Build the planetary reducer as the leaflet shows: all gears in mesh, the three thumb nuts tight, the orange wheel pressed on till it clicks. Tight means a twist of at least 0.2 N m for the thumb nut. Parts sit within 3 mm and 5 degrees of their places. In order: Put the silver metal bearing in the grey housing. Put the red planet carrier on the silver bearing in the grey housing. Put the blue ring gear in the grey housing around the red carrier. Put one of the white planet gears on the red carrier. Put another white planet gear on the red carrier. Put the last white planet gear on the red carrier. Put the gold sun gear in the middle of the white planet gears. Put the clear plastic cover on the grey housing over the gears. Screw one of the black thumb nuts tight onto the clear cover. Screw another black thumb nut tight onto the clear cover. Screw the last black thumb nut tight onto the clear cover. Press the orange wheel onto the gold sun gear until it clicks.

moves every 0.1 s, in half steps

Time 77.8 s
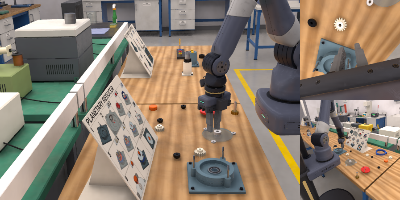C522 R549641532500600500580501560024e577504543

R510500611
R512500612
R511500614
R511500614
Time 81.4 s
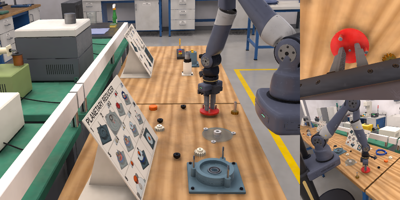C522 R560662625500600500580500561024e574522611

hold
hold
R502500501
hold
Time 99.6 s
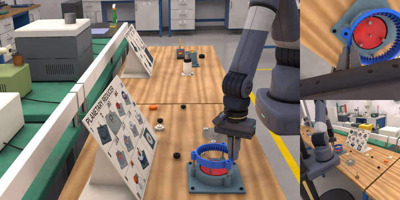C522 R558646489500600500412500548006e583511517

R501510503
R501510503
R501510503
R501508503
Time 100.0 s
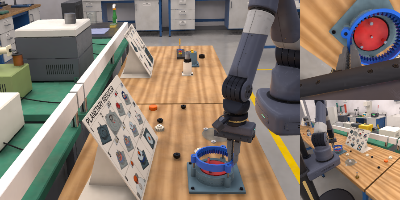C522 R558648489500600500412500548006e581513515

R501508503
R501510503
R501510503
R501510503
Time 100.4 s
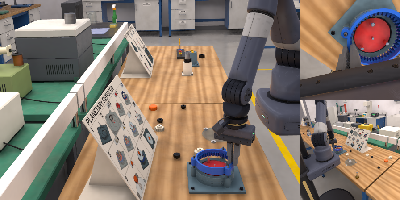C522 R558651489500600500412500548006e580515514

R501510503
R501510503
R501508503
R501508503
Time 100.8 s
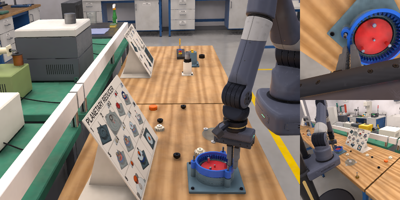C522 R558653489500600500412500548006e579517513

R501506503
hold
R501498503
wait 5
R501500503500500500514
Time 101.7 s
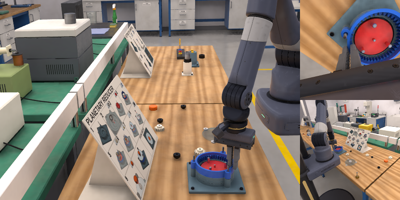C522 R558654489500600500412500548006e579517513

R501500503500500500510
hold
hold
R500492500500500500522
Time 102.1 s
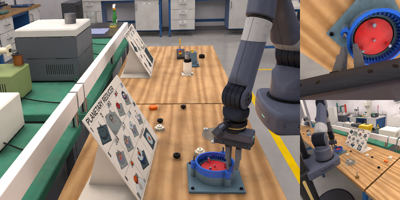C522 R558654489500600500412500548017e579517513

R502466501
R498444508
R482442538
R463454566
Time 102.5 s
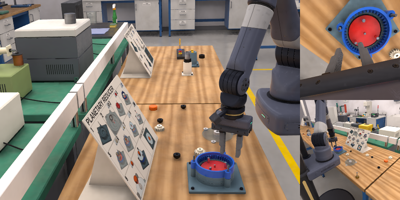C522 R555643494500600500412500548038e582510520

R451476585
R448494595
R444500597
R445498595
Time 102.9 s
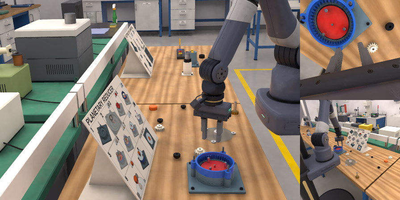C522 R543641514500600499412500548038e577507532

R446498598
R445500600502502501500
R446500598
R446500598
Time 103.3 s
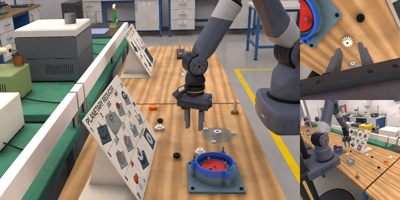C522 R531641536500600500413500549038e570508545

R445500600
R446500598
R444498597
R446500598
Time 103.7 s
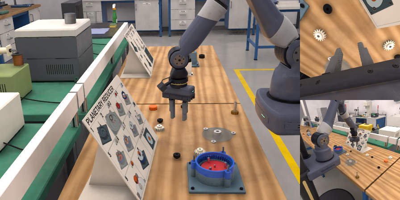C522 R519641557500600500413500549038e564511557

R447500596500502500500
R445500595
R445504595
R450516591
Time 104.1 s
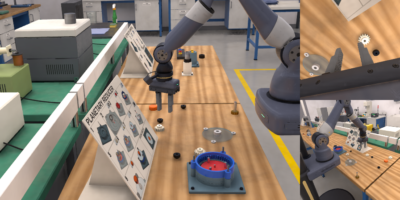C522 R507642578501600499413501550038e559516569

R461540572
R474558552
R486556527
R495542509
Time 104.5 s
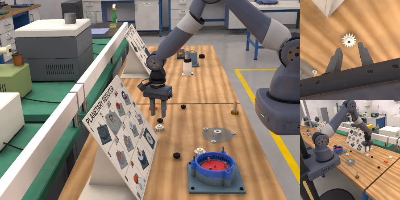C522 R502652587501600499413501550038e551527577

R500520500
R502504501
hold
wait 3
R504498498
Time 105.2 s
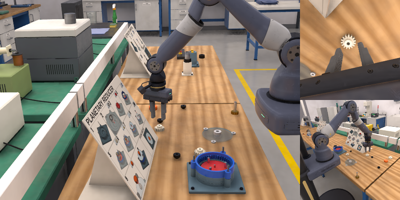C522 R501655588500600500413500550038e550528577

hold
hold
R503502499
R504520498
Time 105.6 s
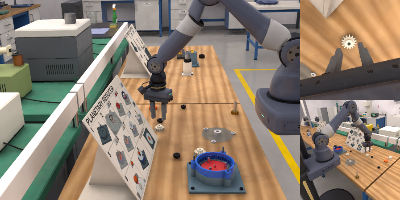C522 R502656587500600500413500550038e550528577

R505540499
R504542500
R503532499
R503516499
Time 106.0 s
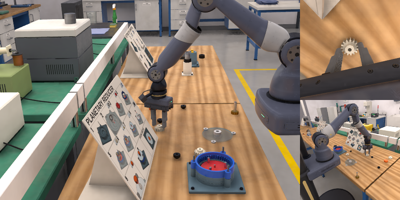C522 R502664587500600500413501550038e546534578

hold
hold
R502498501502502501473
hold
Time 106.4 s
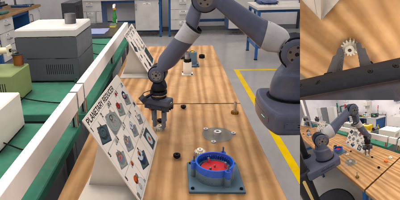C522 R502664587500600500414500550027e546534578

R503498499500500500500
hold
hold
hold
R501472498
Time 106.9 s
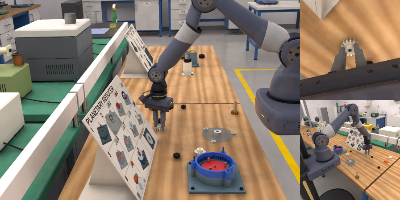C522 R502664587500600500413500550021e546534577

R503442495499500502500
R510422480499502502500
R518414462
R525426438500502500500
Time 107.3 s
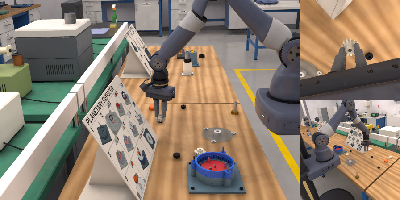C522 R504649582499600500414499551021e554522574

R533442422498502499500
R536462412499504497500
R539476404
R540488403500502500500
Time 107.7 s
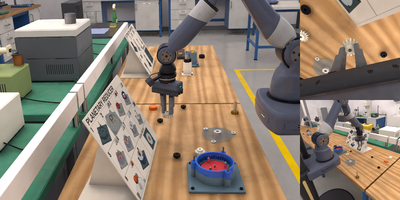C522 R511640566500600500415500553021e561513562

R542494402
R542498402498502499500
R540500403498504499500
R540500403
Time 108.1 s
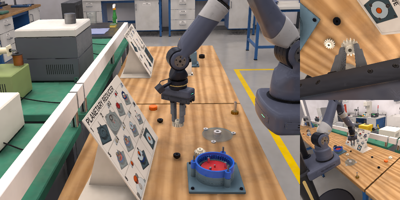C522 R520639541500600500416500555021e566510550

R539498404499502502500
R540498403
R541498404498502499500
R541498404498504499500
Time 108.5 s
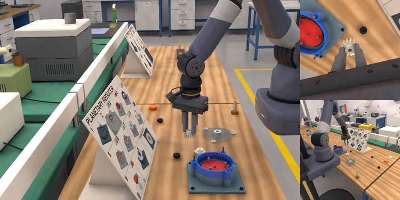C522 R529639520499600500417499556021e571509538

R540500403
R540500403498502499500
R539500407498502499500
R533512417498502499500
